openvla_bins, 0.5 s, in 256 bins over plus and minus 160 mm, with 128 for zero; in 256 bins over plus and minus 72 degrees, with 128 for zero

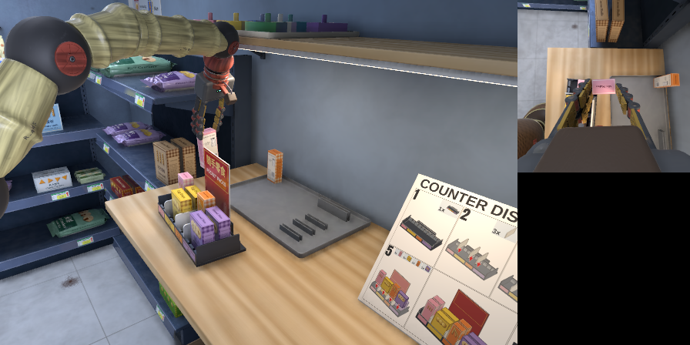R -149 -130 1056, -22 65 72, 79 -31 53, 48. Base. Camera 565, 2 -92 -39

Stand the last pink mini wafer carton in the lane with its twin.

69 135 108 124 71 101 79 128 128 128
